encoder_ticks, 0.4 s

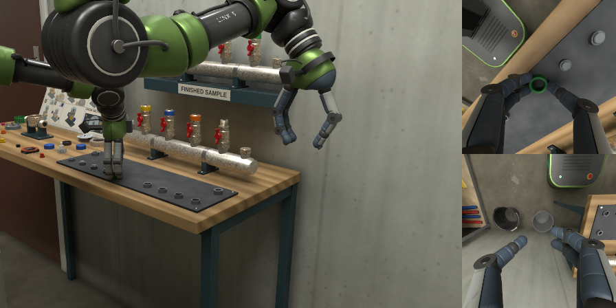R joints 9 -12 120 -39 -95 -111, 378 -334 195, 0 0 -100, -8 100 0, 37, tips 0 -28 146, 12 27 147, -12 27 147. L joints -21 -17 94 -40 -62 -104, 367 181 19, 0 0 -100, 76 65 0, 23, tips 0 21 146, 12 -19 147, -12 -19 147. Torso joints 790. Base. Camera -298 -688 375, 77 58 -28, 61 -79 3
2145,1909,3412,1607,962,780,37,0,-28,146,12,27,147,-12,27,147,1814,1849,3120,1591,1347,868,23,0,21,146,12,-19,147,-12,-19,147,790,0,0,2048

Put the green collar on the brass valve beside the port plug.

2145,1909,3412,1607,962,780,37,0,-28,146,12,26,147,-12,26,147,1809,1852,3142,1598,1325,855,7,0,14,142,12,-13,144,-12,-12,144,790,0,0,2048
